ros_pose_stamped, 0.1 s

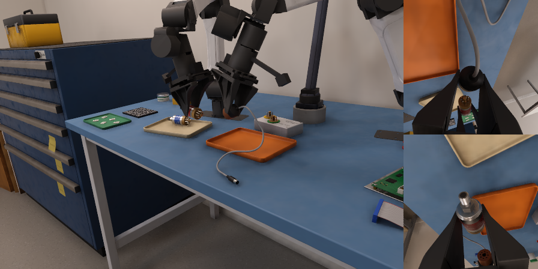R 320 -233 91, 4 32 -95, -98 21 3, 31. L 352 -71 116, 23 -36 -90, 87 -33 36, 31. Camera 975 303 308, -75 -57 -33, -58 81 -7
right_pose: {position: {x: 0.3201, y: -0.2325, z: 0.0911}, orientation: {x: -0.617, y: 0.769, z: 0.115, w: 0.116}}
right_gripper: {position: 0.0309}
left_pose: {position: {x: 0.3523, y: -0.0712, z: 0.1159}, orientation: {x: 0.814, y: 0.536, z: -0.003, w: 0.222}}
left_gripper: {position: 0.0309}

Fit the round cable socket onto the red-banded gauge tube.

right_pose: {position: {x: 0.3098, y: -0.2119, z: 0.0979}, orientation: {x: -0.605, y: 0.777, z: 0.137, w: 0.109}}
right_gripper: {position: 0.0209}
left_pose: {position: {x: 0.3458, y: -0.0540, z: 0.1226}, orientation: {x: 0.814, y: 0.508, z: 0.000, w: 0.282}}
left_gripper: {position: 0.0209}
